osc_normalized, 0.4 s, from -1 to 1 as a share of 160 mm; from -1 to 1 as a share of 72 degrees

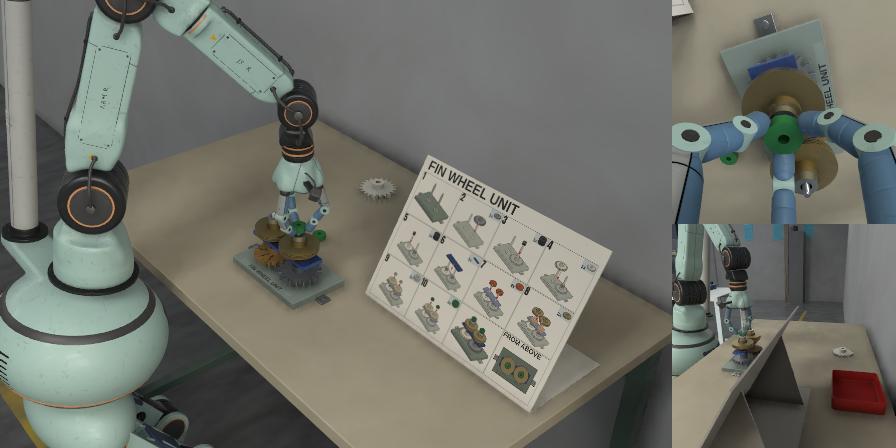R 295 -175 990, -1 0 -100, -69 72 1, 24, tips 0 -20 146, 18 10 146, -17 10 146. Base. Camera -530 -1317 1883, 53 66 -54, 78 -62 1

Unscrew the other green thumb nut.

[0.000, 0.000, 0.000, 0.000, 0.000, -0.020, 0.84, 0.000, -0.061, 0.028, 0.069, 0.047, 0.035, -0.081, 0.037, 0.038, 0.000, 0.000, 0.000]
